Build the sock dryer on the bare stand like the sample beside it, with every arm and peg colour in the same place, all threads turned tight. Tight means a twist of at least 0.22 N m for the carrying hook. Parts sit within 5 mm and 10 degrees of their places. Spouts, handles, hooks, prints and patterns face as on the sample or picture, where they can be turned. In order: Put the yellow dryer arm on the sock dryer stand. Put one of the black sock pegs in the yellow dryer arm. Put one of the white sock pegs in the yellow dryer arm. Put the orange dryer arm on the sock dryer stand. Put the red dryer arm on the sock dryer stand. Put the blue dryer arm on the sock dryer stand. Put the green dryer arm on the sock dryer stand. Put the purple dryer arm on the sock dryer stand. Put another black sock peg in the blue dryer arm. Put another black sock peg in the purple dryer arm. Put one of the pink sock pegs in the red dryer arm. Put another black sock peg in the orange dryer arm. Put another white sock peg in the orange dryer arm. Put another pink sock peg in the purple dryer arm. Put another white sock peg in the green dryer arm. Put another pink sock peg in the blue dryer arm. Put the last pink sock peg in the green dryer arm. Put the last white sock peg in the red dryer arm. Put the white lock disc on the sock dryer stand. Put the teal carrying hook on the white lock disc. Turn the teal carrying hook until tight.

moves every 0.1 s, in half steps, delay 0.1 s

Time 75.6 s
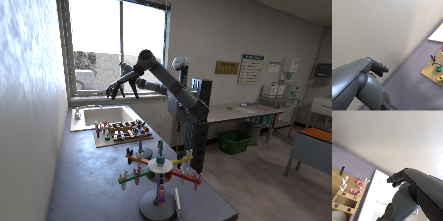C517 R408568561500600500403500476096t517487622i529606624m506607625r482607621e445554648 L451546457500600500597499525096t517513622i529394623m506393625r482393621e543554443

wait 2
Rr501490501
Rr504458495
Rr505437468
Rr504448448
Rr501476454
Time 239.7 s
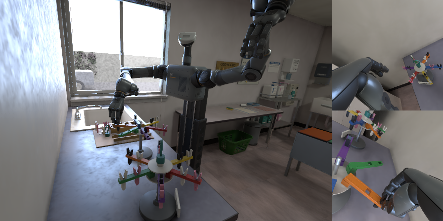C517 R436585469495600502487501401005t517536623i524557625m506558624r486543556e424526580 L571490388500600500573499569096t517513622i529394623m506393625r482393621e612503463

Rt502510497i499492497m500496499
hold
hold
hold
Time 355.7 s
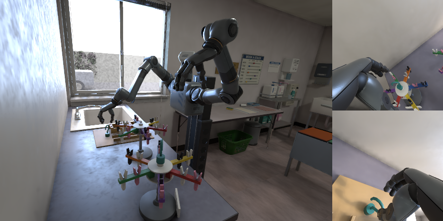C517 R404603516500600501401500484040t517519623i526575625m506575625r485576621e471501580 L524520396501600500590499544096t517513622i529394623m506393625r482393621e586533456

hold
hold
R499512498e485512505
R500526496503500501500e472522507
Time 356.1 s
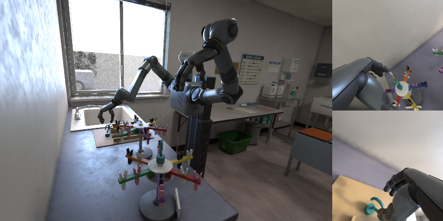C517 R404604516500600501401500484040t517519623i526575625m506575625r485576621e471501579 L525520396501600501590499544096t517513622i529394623m506393625r482393621e586533456

R499540498e469528505
R499548498e469532505
R500556500e463542507
R501558502e460546514
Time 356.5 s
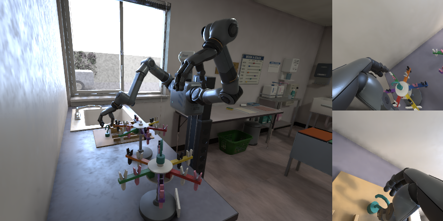C517 R404612515500600502401500484040t517519623i526575625m506575625r485576621e465507581 L524520396501600500590499544096t517513622i529394623m506393625r482393621e586533456

R501552502e463546515
R498544501e469540514
R500536500e478532509
R500526500e485524505
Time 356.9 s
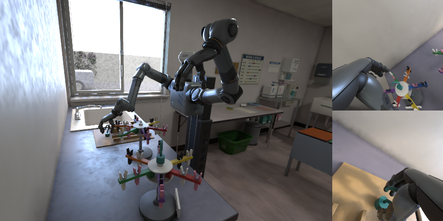C517 R404623515500600502401500484040t517519623i526575625m506575625r485576621e457517583 L524520396501600500590499544096t517513622i529394623m506393625r482393621e586533456

hold
R501502502
hold
hold
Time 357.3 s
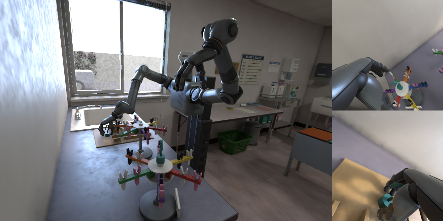C517 R404627515500600502401500484040t517519623i526575625m506575625r485576621e455521584 L524520396501600501590499544096t517513622i529394623m506393625r482393621e586533456

R500500500t500503500i500496500m500497500r500497500
Rt500508500i499490500m500492500r501491500
Rt500512500i499487500m500488500r501488500
Rt500510500i499493499m500493500r500494500
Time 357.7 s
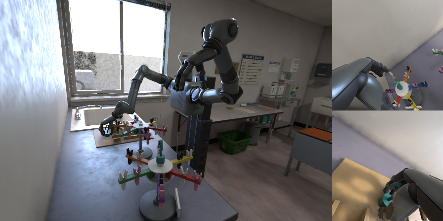C517 R404627515500600502401500484030t517523624i526569625m506570625r485570621e455521584 L524520396501600501590499544096t517513622i529394623m506393625r482393621e586533456

Rt499500500m500495500r500494500
Rt501504498i500495498m500499499r501494500
Rt502514495i499489497m500496498
Rt503525492i499485496m500494497
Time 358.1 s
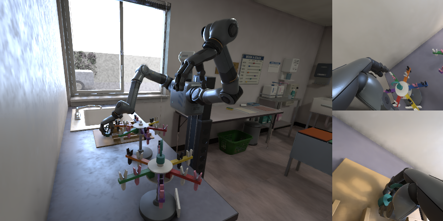C517 R404627515500600502401500484023t517525623i525565624m506565625r486561621e455521584 L525520396501600500590499544096t517513622i529394623m506393625r482393621e586533456

Rt503525492i499485496
Ri499484495m500493497
Rm500492497r500499500
hold
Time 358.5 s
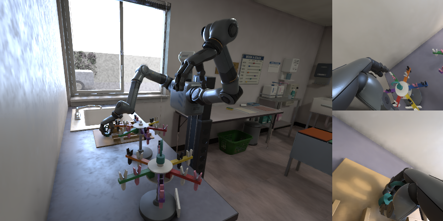C517 R404627515500600502401500484020t516528623i525565625m506566624r486559621e455521584 L525520396501600500590499544096t517513622i529394623m506393625r482393621e586533456

hold
R500474500e490496521
R502446499500496500500e482488543
R504424498500482500500e476484564
R511410495500468500500e484474569
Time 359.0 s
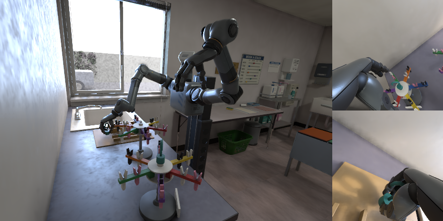C517 R404621515500600502401500483020t516528623i525565625m506566624r486559621e453519588 L524520396501600501590499544096t517513622i529394623m506393625r482393621e586533456

R528400481500454500500e500458556
R551400463499446498500e513450538
R571416446499444498500e516460519
R585436434497442499500e516472501
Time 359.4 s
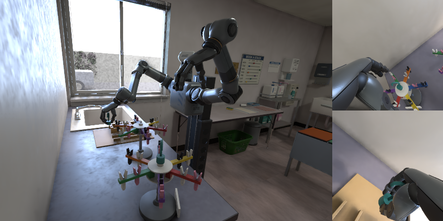C517 R410600511499600501412500453020t516528623i525565625m506566624r486559621e452511601 L524520396501600500590499544096t517513622i529394623m506393625r482393621e586533456

R590448429497442499500e517480489
R592452430500442500500 L500500500
R592452430500444500500
R592452430499444498500
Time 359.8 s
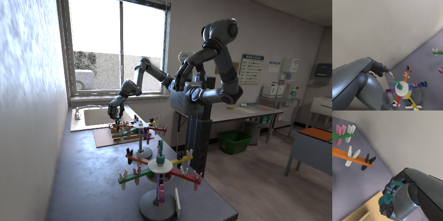C517 R430588495499600500441499419020t516528623i525565625m506566624r486559621e456506599 L525520396501600501590499544096t517513622i529394623m506393625r482393621e586533456

R591454431497442499500 L498500501
R591454431498442501500e502522461 L498500501
R589454432498444501500e505528453
R588456435497446499500e507536447
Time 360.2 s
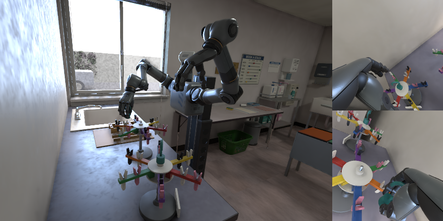C517 R450577480499600499480499402020t516528623i525565625m506566624r486559621e457509592 L524520396501600500590499544096t517513622i529394623m506393625r482393621e586533456

R576466443499452498500e510538445
R562480455498462501500
R537506472498472501500
R516526487498482501500
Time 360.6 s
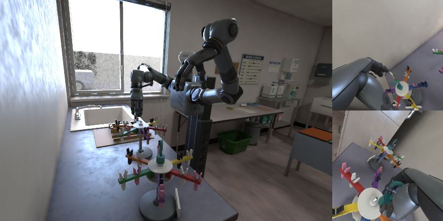C517 R467570467500600498516498401020t516528623i525565625m506566624r486559621e459517580 L525520396501600500590499544096t517513622i529394623m506393625r482393621e586533456

R504522495
R500508500500498500500
R499500503
hold
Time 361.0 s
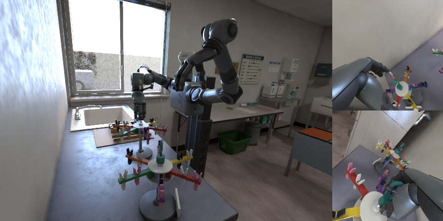C517 R470574465500600498525498403020t516528623i525565625m506566624r486559621e459521578 L524520396501600501590499544096t517513622i529394623m506393625r482393621e586533456

hold
R499504503499502498500
R500508504498504496500
R500508504
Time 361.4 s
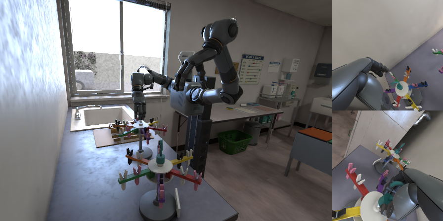C517 R470574465501600497524497403020t516528623i525565625m506566624r486559621e458521578 L525520396501600501590499544096t517513622i529394623m506393625r482393621e586533456

R501508502
R502510499
R502510499 L502500499
hold
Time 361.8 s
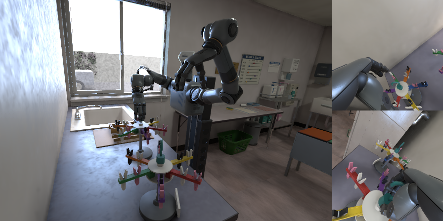C517 R470576466502600497523497403020t516528623i525565625m506566624r486559621e458522579 L525520396501600500590499544096t517513622i529394623m506393625r482393621e586533456

L498500501
hold
hold
hold
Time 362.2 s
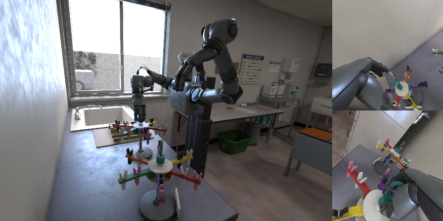C517 R470577466502600497523497403020t516528623i525565625m506566624r486559621e458522579 L524520396501600501590499544096t517513622i529394623m506393625r482393621e586533456

hold
R500502500
R500504500499500503500
R500508500
R500508500
hold
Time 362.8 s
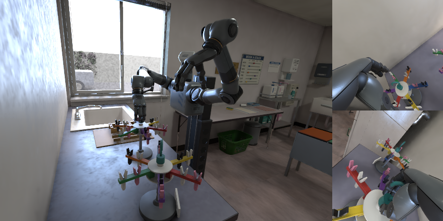C517 R470577465501600497523496403020t516528623i525565625m506566624r486559621e458522579 L524520396501600500590499544096t517513622i529394623m506393625r482393621e586533456

hold
hold
R500500500
R498502501500504500500
R500502500500520500500e513470503
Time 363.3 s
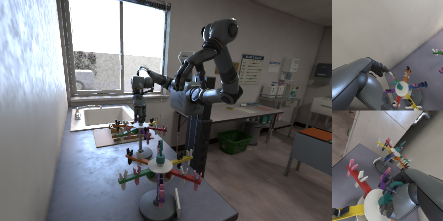C517 R470578465501600497523496403020t516528623i525564625m506566624r486559621e458522579 L524520396501600500590499544096t517513622i529394623m506393625r482393621e586533456

R500502500500540500500t504522493
R499502498500560500500
R499502498500572500500
R499502498500568500500e570438478
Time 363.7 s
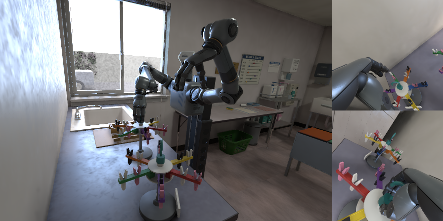C517 R470578465500600496495496400020t517528623i525564625m506565624r486559621e463512579 L524520396501600500590499544096t517513622i529394623m506393625r482393621e586533456

R499502498500556500500
R500502500500536500500
hold
hold
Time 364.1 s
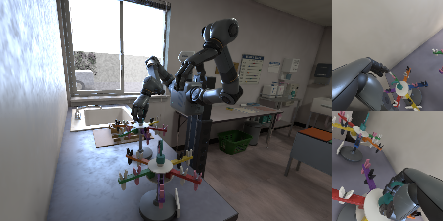C517 R470578465498600497455496411020t517528623i525564625m506565624r486559621e475502575 L525520396501600500590499544096t517513622i529394623m506393625r482393621e586533456

hold
hold
Re483514502
R500502500e458536506
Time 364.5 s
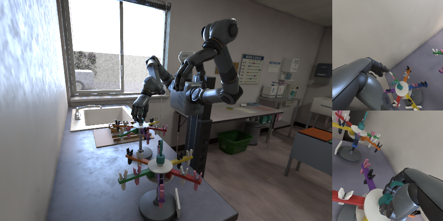C517 R470578465498600497455496411020t517528623i525564625m506566624r486559621e475502575 L525520396501600501590499544096t517513622i529394623m506393625r482393621e586533456

Re446552508
Re447560507
R502500499e453566504 L502500499
Re457570504
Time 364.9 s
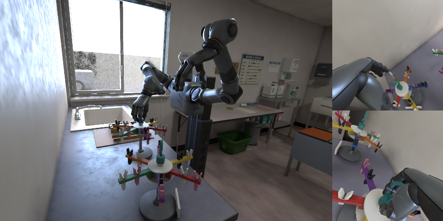C517 R470578465498600497455496411020t517528623i525564625m506565624r486559621e465512576 L524520396501600501590499544096t517513622i529394623m506393625r482393621e586533456

Re464572500
R500498500499500498500t503517495i499488496m500494497e472570498
Rt501506499i500496499m500498499e484546499
Rt500499500i500501500m500501500r500501500
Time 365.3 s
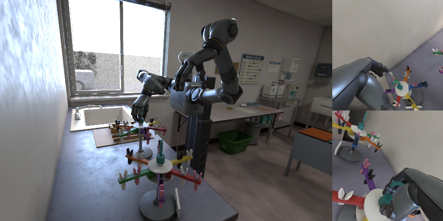C517 R470578465498600497454497411020t517528623i525564625m506566624r486559621e458527576 L524520396501600500590499544096t517513622i529394623m506393625r482393621e586533456

R500496500t500499500i500501500m500501500r500502500
Rt500499500i500502500m500502500r500503500 L501500502
R500494500t500498500i500502500m500502500r500503500
R500492500t500495500i501507500m500506500r499507500
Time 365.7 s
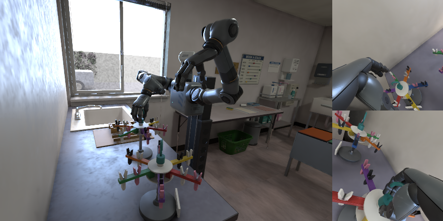C517 R470578465498600497455497411025t517525623i525567625m506568624r486561621e457529576 L525520396501600501590499544096t517513622i529394623m506393625r482393621e586533456

R500482500t500488500i501511500m500511500r499512500 L498498501
R501468502503500501500t500486500i501512500m500512500r498518500
R501454502504500500500t500491500m500508500
R499448498504500498500t500497500
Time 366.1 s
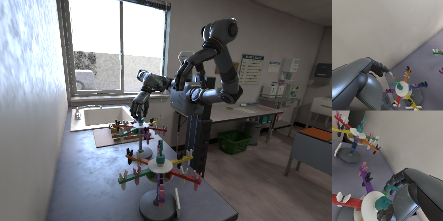C517 R470573465498600498455497411049t517513623i526579625m506579625r485576621e458527576 L524520396501600500590499544096t517513622i529394623m506393625r482393621e586533456

R492454488504500498500
R488468481504500498500
R499484480502498499500
R512496480500494500500
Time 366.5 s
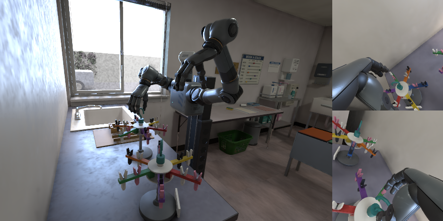C517 R468564462500600501455501411052t517512623i527581625m506581625r484581621e461524573 L525520396501600500590499544096t517513622i529394623m506393625r482393621e586533456

R515498472500490500500
R510500463500488500500
R498500461500488500500
R483500466498488501500
